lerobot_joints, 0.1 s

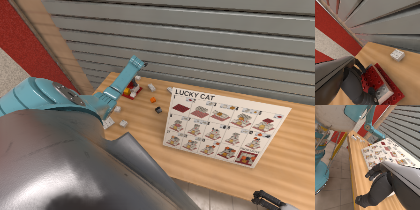R joints 3 57 -14 118 91 -62 -59, 342 -232 79, 3 17 -98, 17 97 18, 60, tips 15 10 125, 21 84 126, 4 85 125. L joints 25 34 12 76 -6 -98 84, 415 609 47, 4 -4 -100, 31 -95 5, 31, tips 15 -15 107, 17 -77 106, 6 -45 63. Torso joints 299. Base. Head 45 52. Camera 122 49 588, 44 44 -79, 71 -71 0
{"right_j1.pos": 3.3, "right_j2.pos": 56.7, "right_j3.pos": -13.7, "right_j4.pos": 118.1, "right_j5.pos": 91.1, "right_j6.pos": -62.5, "right_j7.pos": -59.0, "right_grip.pos": 62, "right_thumb_x.pos": 15.1, "right_thumb_y.pos": 9.5, "right_thumb_z.pos": 124.6, "right_index_x.pos": 21.2, "right_index_y.pos": 83.7, "right_index_z.pos": 125.6, "right_middle_x.pos": 4.1, "right_middle_y.pos": 84.7, "right_middle_z.pos": 125.4, "left_j1.pos": 24.5, "left_j2.pos": 34.4, "left_j3.pos": 12.3, "left_j4.pos": 76.5, "left_j5.pos": -5.9, "left_j6.pos": -98.4, "left_j7.pos": 84.1, "left_grip.pos": 32, "left_thumb_x.pos": 15.4, "left_thumb_y.pos": -14.6, "left_thumb_z.pos": 107.4, "left_index_x.pos": 16.8, "left_index_y.pos": -76.7, "left_index_z.pos": 105.7, "left_middle_x.pos": 6.1, "left_middle_y.pos": -44.7, "left_middle_z.pos": 62.8, "t1.pos": 299.4, "forward.pos": 0.0, "left.pos": 0.0, "turn_left.pos": 0.0, "pan.pos": 45.0, "tilt.pos": 52.1}

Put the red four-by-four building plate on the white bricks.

{"right_j1.pos": 4.0, "right_j2.pos": 56.5, "right_j3.pos": -14.0, "right_j4.pos": 118.4, "right_j5.pos": 90.7, "right_j6.pos": -62.7, "right_j7.pos": -58.2, "right_grip.pos": 62, "right_thumb_x.pos": 14.7, "right_thumb_y.pos": 9.4, "right_thumb_z.pos": 124.6, "right_index_x.pos": 21.1, "right_index_y.pos": 83.8, "right_index_z.pos": 125.7, "right_middle_x.pos": 4.1, "right_middle_y.pos": 84.8, "right_middle_z.pos": 125.4, "left_j1.pos": 24.3, "left_j2.pos": 33.6, "left_j3.pos": 10.6, "left_j4.pos": 74.4, "left_j5.pos": -7.6, "left_j6.pos": -97.1, "left_j7.pos": 85.4, "left_grip.pos": 17, "left_thumb_x.pos": 16.5, "left_thumb_y.pos": -23.6, "left_thumb_z.pos": 107.1, "left_index_x.pos": 16.9, "left_index_y.pos": -71.0, "left_index_z.pos": 107.6, "left_middle_x.pos": 6.2, "left_middle_y.pos": -44.8, "left_middle_z.pos": 62.9, "t1.pos": 298.2, "forward.pos": -0.2, "left.pos": 0.2, "turn_left.pos": 0.0, "pan.pos": 45.0, "tilt.pos": 52.1}
